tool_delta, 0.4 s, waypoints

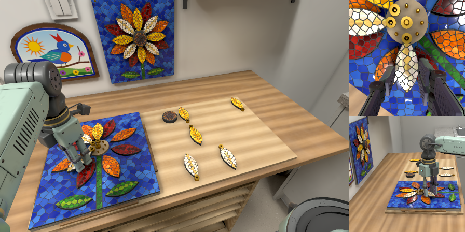R -268 424 315, -1 100 0, 88 1 -47, 36. Base. Camera 485, 0 65 76, 100 -1 0

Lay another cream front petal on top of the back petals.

R500500506500500500494 B500500500
